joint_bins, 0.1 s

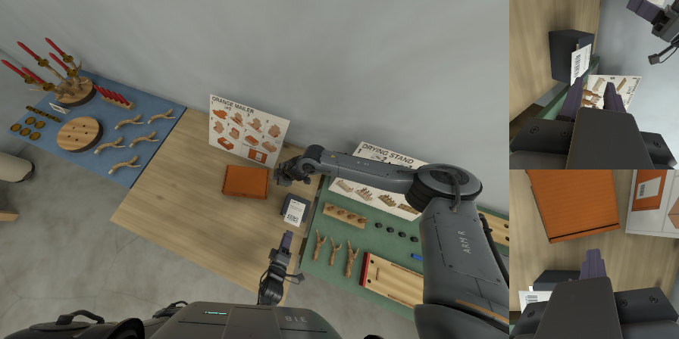R joints 73 31 -108 93 -46 -15 60, 475 -87 156, 15 26 -96, 99 -9 13, 0. L joints -14 2 -83 78 63 3 95, 223 -139 140, 90 -34 -28, 25 -13 96, 34. Torso joints 593. Base. Camera 215 3 920, 36 2 -93, 6 -100 0

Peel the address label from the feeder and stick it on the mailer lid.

128 128 128 127 129 128 128 0 131 118 135 104 123 136 140 92 129 128 128 128
